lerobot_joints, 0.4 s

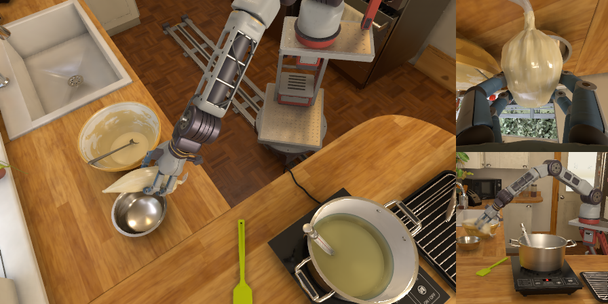R joints 23 57 68 -53 32 -9, 901 -427 164, 30 -59 -75, 90 44 1, 57, tips 18 -38 147, 18 36 147, -18 32 147, -18 -33 147. Torso joints 570. Base. Camera 1186 -113 875, -49 -14 -86, -19 98 -5
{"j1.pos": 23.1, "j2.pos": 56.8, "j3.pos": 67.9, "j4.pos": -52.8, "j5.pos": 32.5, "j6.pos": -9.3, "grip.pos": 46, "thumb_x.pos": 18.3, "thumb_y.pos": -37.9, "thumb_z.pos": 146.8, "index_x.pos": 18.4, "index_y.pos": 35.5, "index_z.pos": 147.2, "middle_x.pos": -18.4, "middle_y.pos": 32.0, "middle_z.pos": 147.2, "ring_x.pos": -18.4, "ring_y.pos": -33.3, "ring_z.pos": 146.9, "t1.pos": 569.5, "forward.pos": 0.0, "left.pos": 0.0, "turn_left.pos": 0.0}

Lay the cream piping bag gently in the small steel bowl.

{"j1.pos": 26.9, "j2.pos": 62.8, "j3.pos": 58.8, "j4.pos": -40.9, "j5.pos": 22.3, "j6.pos": -34.7, "grip.pos": 34, "thumb_x.pos": 18.2, "thumb_y.pos": -34.5, "thumb_z.pos": 146.5, "index_x.pos": 18.4, "index_y.pos": 30.9, "index_z.pos": 145.9, "middle_x.pos": -18.4, "middle_y.pos": 28.0, "middle_z.pos": 146.2, "ring_x.pos": -18.4, "ring_y.pos": -29.3, "ring_z.pos": 146.0, "t1.pos": 569.6, "forward.pos": 0.0, "left.pos": -0.1, "turn_left.pos": 0.0}
